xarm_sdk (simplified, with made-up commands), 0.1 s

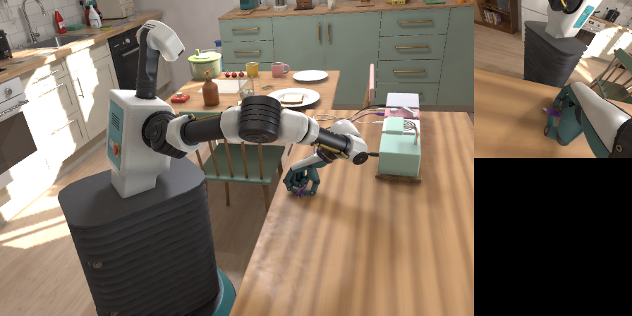R 368 -421 791, -30 -16 -94, -46 89 0, 10, tips 18 29 107, 18 64 108, 6 44 74, -10 40 66, -21 40 59. Base. Camera -259 -1192 1468, 43 77 -47, 84 -53 -10
arm.set_servo_cartesian([367.9, -421.3, 790.7, 179.8, -20.0, -152.3])
arm.set_gripper_position(86)
arm.move_thumb(17.6, 29.3, 106.6)
arm.move_index(17.7, 64.4, 107.9)
arm.move_middle(6.5, 43.7, 74.1)
arm.move_ring(-9.7, 40.0, 65.8)
arm.move_little(-21.5, 39.6, 59.1)
base.move(0.0, 0.0, 0.0)

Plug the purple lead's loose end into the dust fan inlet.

arm.set_servo_cartesian([367.9, -421.5, 785.6, 179.9, -19.9, -152.3])
arm.set_gripper_position(91)
arm.move_thumb(17.5, 28.9, 106.5)
arm.move_index(17.7, 64.2, 107.9)
arm.move_middle(6.5, 43.8, 74.3)
arm.move_ring(-9.7, 39.9, 65.8)
arm.move_little(-21.3, 39.6, 59.2)
base.move(-0.1, 0.0, 0.0)
